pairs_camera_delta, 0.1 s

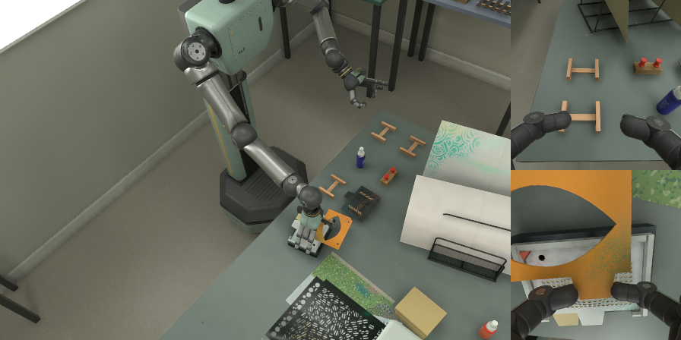R 218 227 1606, 14 58 80, -51 74 -45, 28, tips 0 -25 129, 23 91 138, 0 21 130, -23 91 138. L 482 -288 1792, 65 76 3, -72 62 -31, 43, tips 0 31 129, 23 -102 129, 0 -30 131, -23 -102 129. Base. Camera 2293, -15 -59 -80

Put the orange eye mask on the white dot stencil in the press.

R: position x=-27 y=-1 z=+11 rotation rx=-1.1 ry=+0.6 rz=-0.3 grip=-15 thumb thumb_x=+0 thumb_y=+2 thumb_z=-1 index index_x=+0 index_y=+0 index_z=+0 middle middle_x=+0 middle_y=-2 middle_z=-1 ring ring_x=+0 ring_y=+0 ring_z=-1 | L: position x=+0 y=+0 z=+0 rotation rx=+0.0 ry=+0.0 rz=+0.0 thumb thumb_x=+0 thumb_y=+0 thumb_z=+0 index index_x=+0 index_y=+0 index_z=+0 middle middle_x=+0 middle_y=+0 middle_z=+0 ring ring_x=+0 ring_y=+0 ring_z=+0 | base forward=+0 left=+0 turn_left=+0.0
